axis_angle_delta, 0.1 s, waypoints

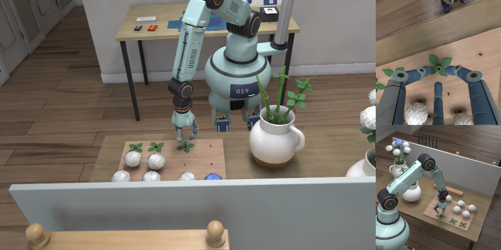R 303 -329 52, 0 -1 -100, 83 55 0, 35, tips 0 -26 146, 22 13 147, -22 13 146. Base. Camera 1308 -394 930, -78 6 -63, 13 99 -6

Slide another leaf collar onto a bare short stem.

position: 0.1 0.0 -2.1; rotation: 0.56 -0.73 0.38 0.2; gripper: 2.5; thumb: 0.0 0.4 -0.1; index: -0.7 -0.3 -0.2; middle: 0.6 -0.3 -0.2
base: 0.0 0.1 0.0
